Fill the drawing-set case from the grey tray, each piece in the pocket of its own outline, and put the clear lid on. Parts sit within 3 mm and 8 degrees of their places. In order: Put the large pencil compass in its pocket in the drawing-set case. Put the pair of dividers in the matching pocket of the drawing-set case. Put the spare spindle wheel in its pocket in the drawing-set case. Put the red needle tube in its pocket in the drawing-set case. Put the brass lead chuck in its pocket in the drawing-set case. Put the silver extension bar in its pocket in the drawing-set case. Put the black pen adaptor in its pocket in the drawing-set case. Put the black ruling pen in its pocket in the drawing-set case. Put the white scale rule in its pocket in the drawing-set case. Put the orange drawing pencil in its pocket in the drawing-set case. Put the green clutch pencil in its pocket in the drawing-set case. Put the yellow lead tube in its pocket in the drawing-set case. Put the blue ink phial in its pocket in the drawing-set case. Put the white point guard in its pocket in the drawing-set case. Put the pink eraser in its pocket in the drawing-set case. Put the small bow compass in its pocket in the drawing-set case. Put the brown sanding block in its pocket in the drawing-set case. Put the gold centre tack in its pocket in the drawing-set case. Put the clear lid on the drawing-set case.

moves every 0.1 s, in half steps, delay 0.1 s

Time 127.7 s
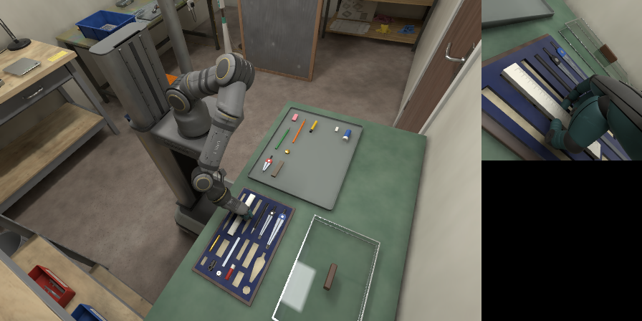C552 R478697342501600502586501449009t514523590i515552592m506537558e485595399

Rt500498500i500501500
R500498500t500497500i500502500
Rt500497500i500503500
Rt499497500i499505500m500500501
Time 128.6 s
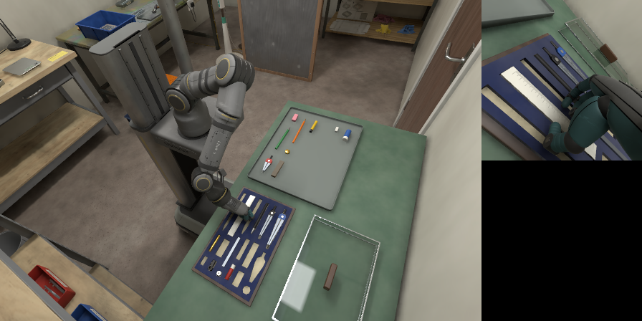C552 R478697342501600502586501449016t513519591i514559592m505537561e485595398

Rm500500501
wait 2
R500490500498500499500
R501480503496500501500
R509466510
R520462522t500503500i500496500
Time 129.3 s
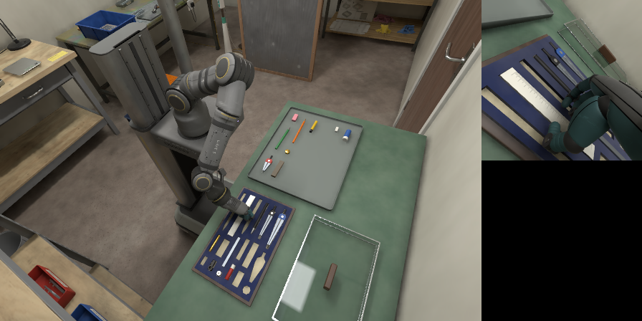C552 R478695342501600501586500449016t514519591i514559592m505537562e484594399

R544466543t500502499i501498499
R562476565t500503499i501497498m500500498e500460577
R578488583t500503500i500498500m501500500e501462587
R584496592t500501500i500498500m500500499e497466590
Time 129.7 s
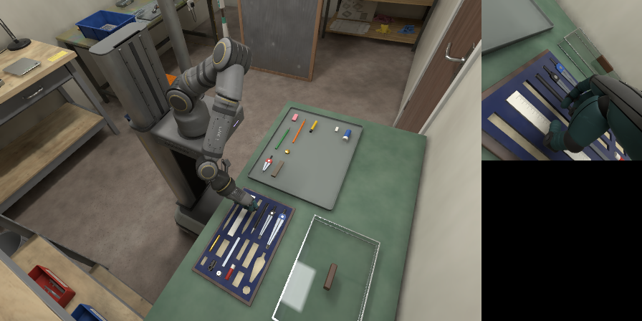C552 R484690348501600500586500449012t514522590i515556591m505537562e484587408

R586500597i500498500m500500498e490468588
R586500599t500499500i500499500m500500501e484472586
R583500600500498500500t500501500i500498500m500500501e481474582
R582500602i500501500m500500502e478478579
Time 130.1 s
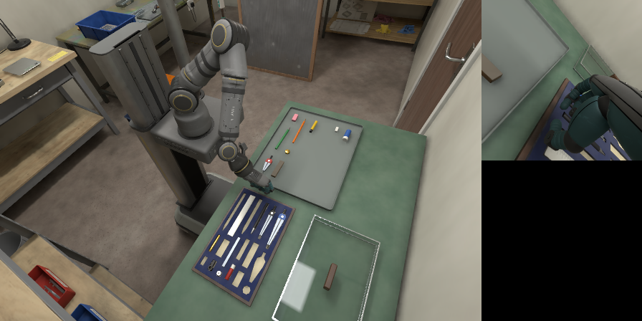C552 R497689362500600500586500449010t514523590i515554591m505537560e483582423

R580500603i500501500e476482574
R577500606e474486572
R572498607e473492569
R570498608e476496568
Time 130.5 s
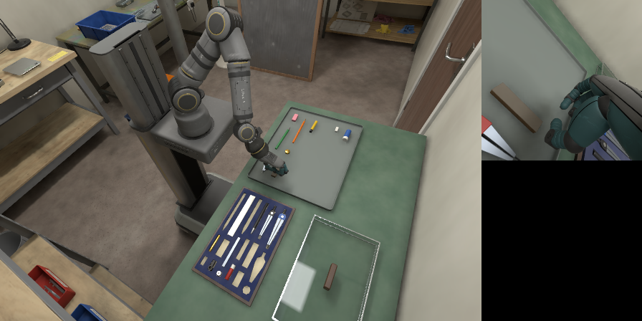C552 R513689382500600500587500450009t514524590i515555591m505537562e479579437

R569500610e476502568
R566500611e476506566
R563500614e475510563
R561498615e476512561
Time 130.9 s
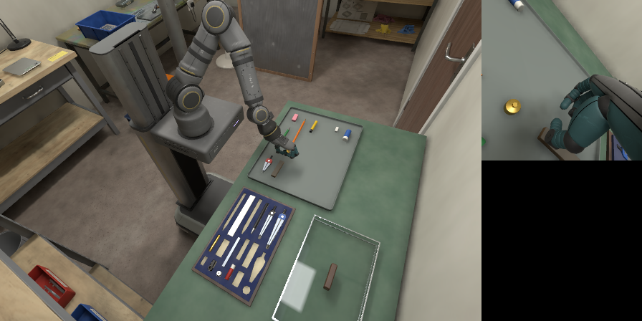C552 R524689401500600500587500450009t514524590i515555591m505537563e474579448

R558500616500498500500e477516558
R556502616e482520555
R553512613e489530554
R549522605e498538552
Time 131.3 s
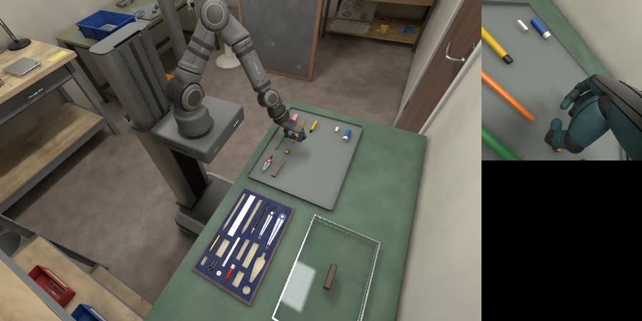C552 R533689418500600500587500450009t514524590i515555591m505537563e470581458

R539534582e507544547
R527536556e511540536
R513526528e509528522
Re505514510
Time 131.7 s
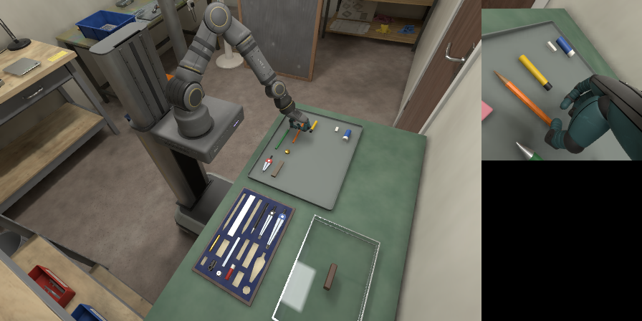C552 R542694436500600499587500450009t514524590i515555591m505537563e471588466

hold
hold
hold
hold
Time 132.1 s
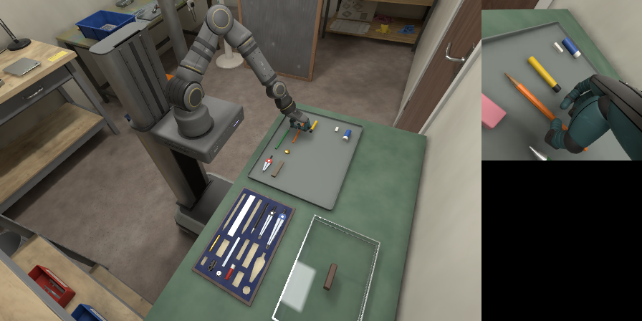C552 R542696438500600500587500451009t514524590i515555591m505537563e471589468

hold
hold
R499498496
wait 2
R499506496502498501500
R498510495
R498516495
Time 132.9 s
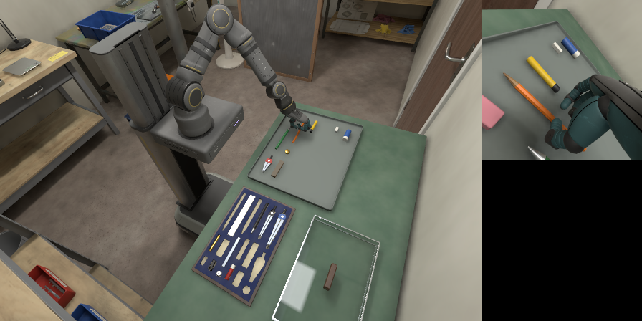C552 R542696438500600500587500451009t514524590i515555591m505537563e471589467

R497516497
R499514497
R501512498
hold
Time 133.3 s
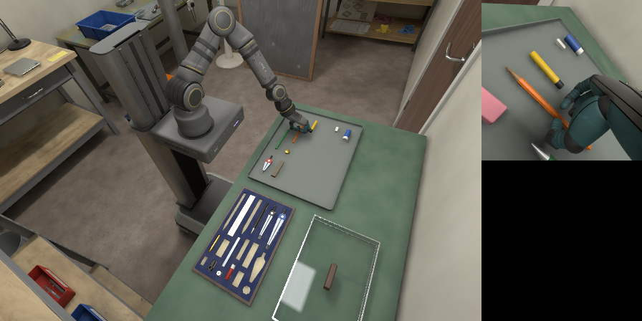C552 R542698437500600500587500451009t514524590i515555591m505537563e473591468

hold
hold
Rt500502500i500498500
Rt500504500i500495500
Rt500504500
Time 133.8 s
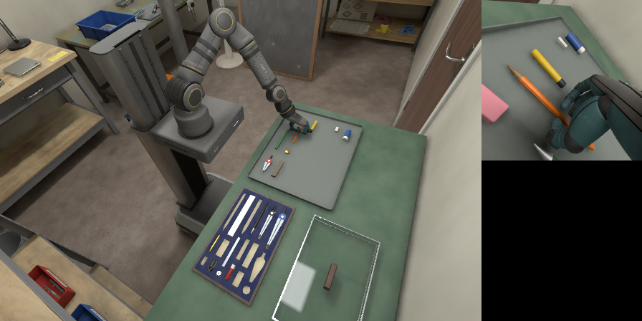C552 R542700437500600500587500451009t514524590i515555591m505537563e473592468

Ri500495500
Rt500502500i500495500
Ri500495500
Rt500502500i500495500
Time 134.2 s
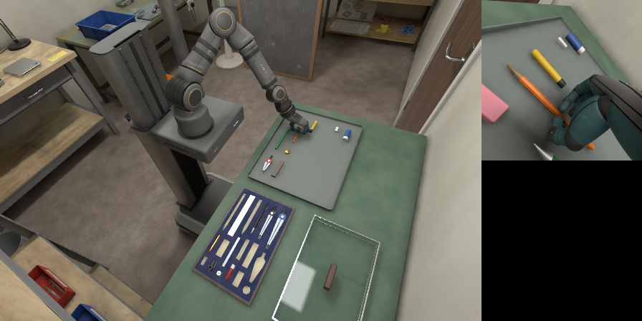C552 R542700437500600500587500451002t514528590i515549592m505537562e473591468

Rt500499500i500499500
Rt500501499i500498499m500500499
Rt501503498i501497498m500500497
hold
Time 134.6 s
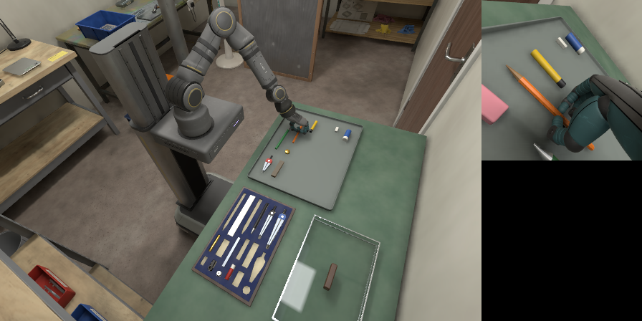C552 R542700437500600500587500451001t514528590i516546592m505537562e473591468

Rt501504498i501496498m500500497
Rt500504499m500500497
hold
Rm500500497
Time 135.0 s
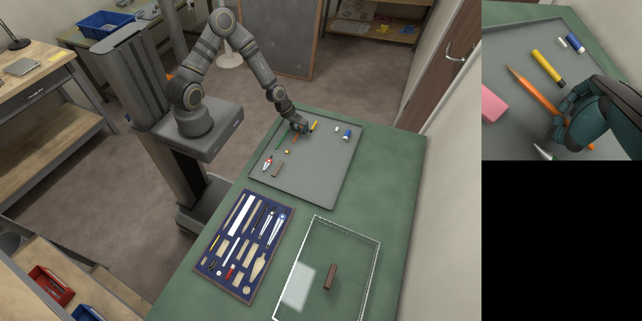C552 R542700437500600500587500451000t515529590i516545591m505537558e473591468

hold
hold
Rm500501498
R501502498
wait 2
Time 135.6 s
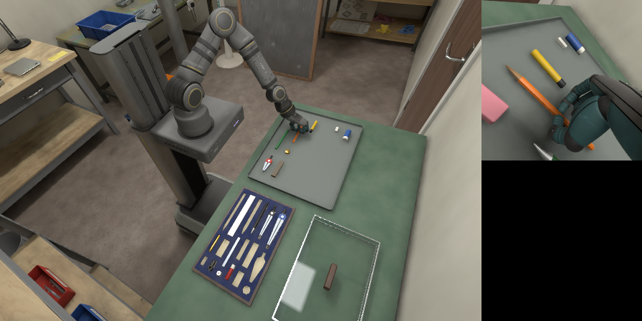C552 R542700437500600500587500451000t515529590i516545591m505538554e473591468

hold
R499496497t500502499i500498499
R499490497t501500500i500499500
R499482497t500499500i500501500
R501476498t500498500i500502500
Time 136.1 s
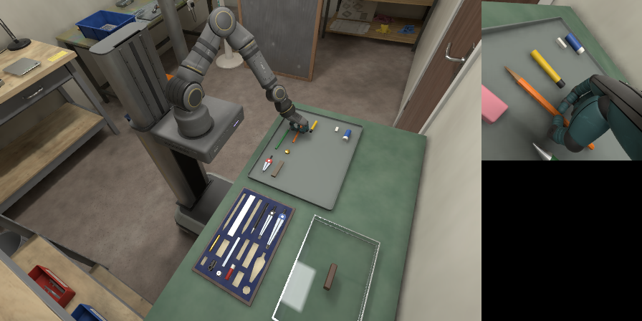C552 R542699437500600500587500451000t515529590i516545592m505538554e473591468

Rt500497500i500503500
R501490498t499494501i499508500m500499502
Rt500496500m500499505
Rt500499500i499505500m500499506
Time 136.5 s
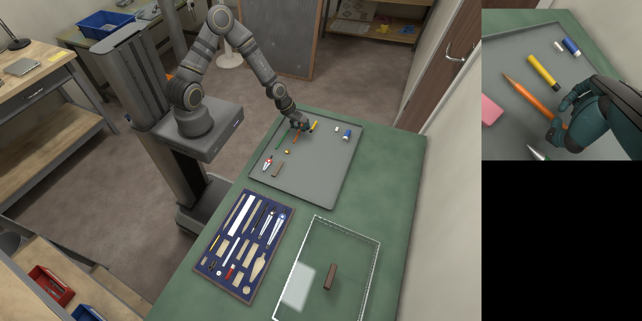C552 R542696437500600500587500451005t515526590i516549592m505537554e472589467

Rm500500505
Rm500500503
Ri500501500m500500502
hold
R499504497500494500500
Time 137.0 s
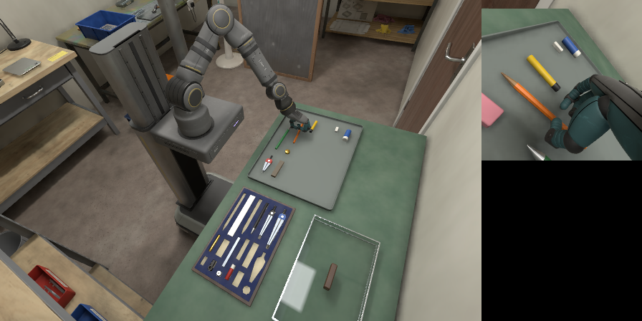C552 R542696437500600500587500451008t515524590i515554592m505536561e472589467

R501508498500490500500
R501512498
R500514500
R499514497
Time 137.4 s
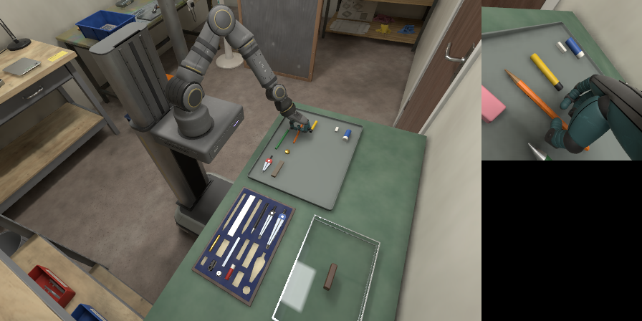C552 R542698437500600500589500455009t515524590i515555592m505536562e473589466

R499512497501500498500
hold
hold
R501500498
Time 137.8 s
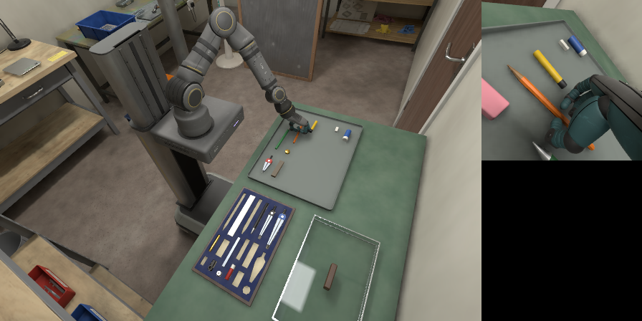C552 R542700437500600500589500455009t515524590i515555592m505536562e474591467

Rt500502500i500497500
Rt500505500i500495500
Ri500495500
Ri501495500
Ri501495500
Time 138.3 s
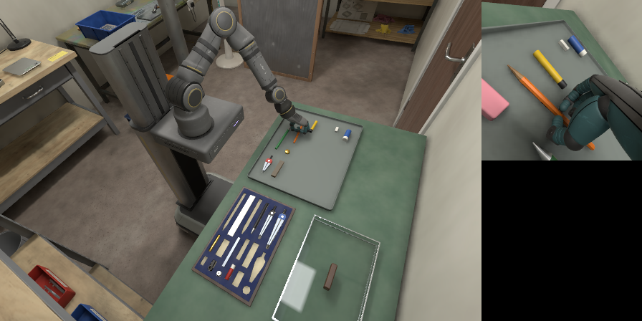C552 R542700437501600500589500455002t515529590i515550592m505536562e474591467

Ri501495500
Rt500498500i500499500
Rt500501499i500499499
Rt500503498i500498498m500500497
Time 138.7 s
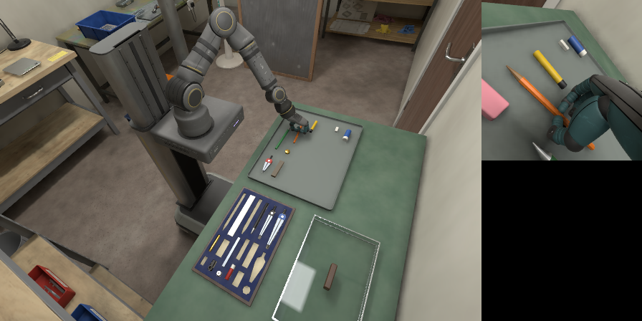C552 R542700437501600500589500455001t515528590i516547592m505536562e474591467

hold
Rt501504499i501497499
Rm500500497
hold
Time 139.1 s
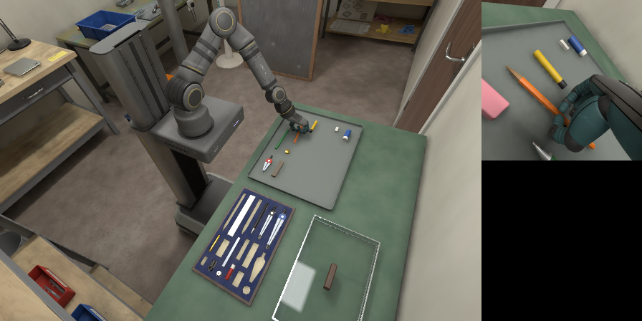C552 R542700437501600500589500455000t515530589i516546591m506536559e474591467

Ri500496499m500500497
hold
R500492500m500500498
R499484497499498502500
R492470493499492502500
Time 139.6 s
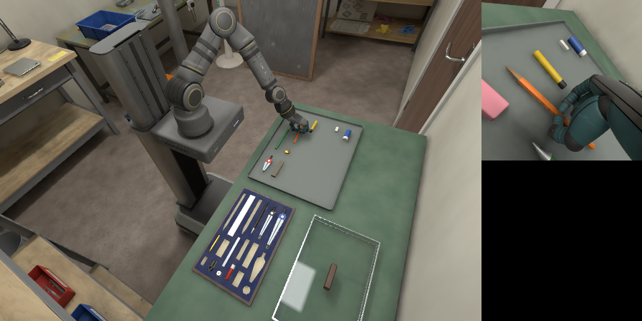C552 R542699437500600500589500455000t515530590i516546592m506537555e474591467

R483462483499484502500
R467454469500468500500
R452456455500452500500
R439466444500440500500
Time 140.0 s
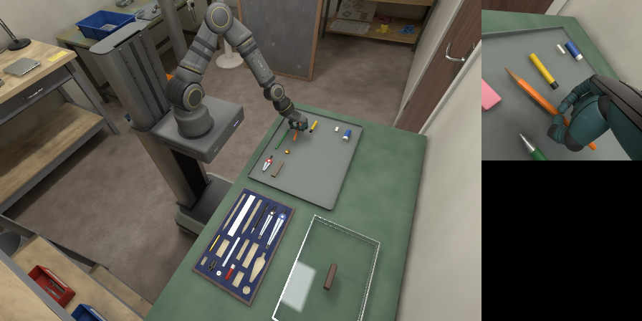C552 R541695436500600500592500460000t515530590i516545592m506537555e471584462

R432480440500432500500e498452404
R431492439500430500500e506470413
R428498440502428501500e512484424
R431500439501428503500e520496433
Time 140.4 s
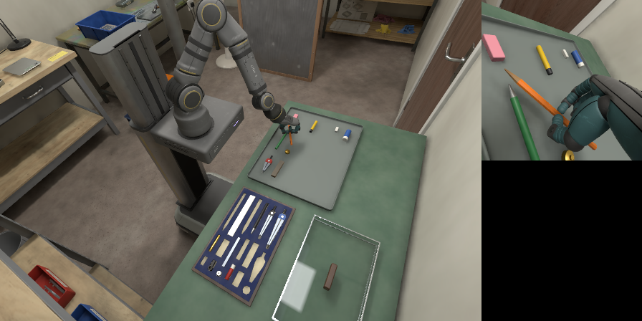C552 R529689426501600499600499499000t515530590i516545592m506537555e470575447

R429502436501428503500
R433502433501428503500
R431502433501428503500
R433500431501428503500
